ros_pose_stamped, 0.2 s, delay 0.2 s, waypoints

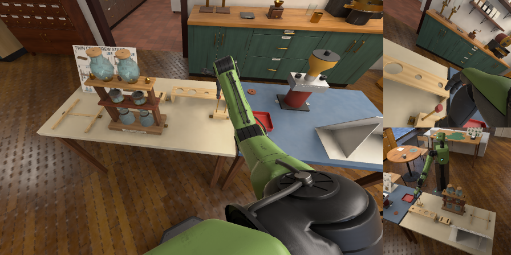R 621 -433 188, 0 0 -100, 66 -75 0, 68, tips 15 5 124, 24 88 125, 6 88 125, -10 41 66. Base. Head -25 52. Camera 118 -32 685, 56 -26 -79, -42 -91 0
pose: {position: {x: 0.6213, y: -0.4332, z: 0.1878}, orientation: {x: -0.937, y: -0.350, z: 0.000, w: 0.001}}
gripper: {position: 0.0681}
thumb: {thumb_x: 0.0145, thumb_y: 0.0050, thumb_z: 0.1243}
index: {index_x: 0.0239, index_y: 0.0881, index_z: 0.1253}
middle: {middle_x: 0.0062, middle_y: 0.0881, middle_z: 0.1252}
ring: {ring_x: -0.0099, ring_y: 0.0405, ring_z: 0.0659}
base: {forward: 0.0000, left: 0.0000, turn_left: 0.000}
head: {pan: -0.437, tilt: 0.909}

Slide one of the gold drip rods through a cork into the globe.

pose: {position: {x: 0.6219, y: -0.4333, z: 0.1698}, orientation: {x: -0.928, y: -0.371, z: -0.008, w: -0.020}}
gripper: {position: 0.0503}
thumb: {thumb_x: 0.0145, thumb_y: 0.0170, thumb_z: 0.1243}
index: {index_x: 0.0239, index_y: 0.0761, index_z: 0.1253}
middle: {middle_x: 0.0062, middle_y: 0.0761, middle_z: 0.1251}
ring: {ring_x: -0.0099, ring_y: 0.0407, ring_z: 0.0652}
head: {pan: -0.432, tilt: 0.908}
